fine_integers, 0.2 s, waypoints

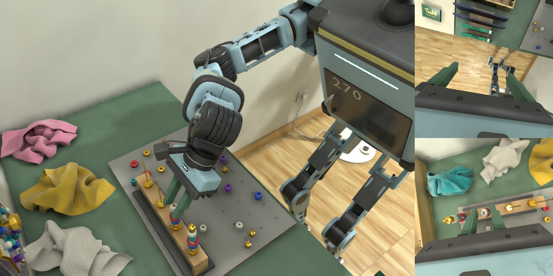R 671 -29 165, 52 0 -86, 0 -100 0, 28. L 356 325 352, 0 0 -100, 0 -100 0, 110. Base. Camera 821 311 743, -40 -57 -72, -82 57 0
67087,-2938,16512,30227,39,8407,2769,35611,32504,35232,31408,-20,-8,11000,0,0,0

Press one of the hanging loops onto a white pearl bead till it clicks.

66006,-2922,16613,30221,37,8405,2769,35606,32480,35229,31408,-20,-10,11000,-2,-17,0
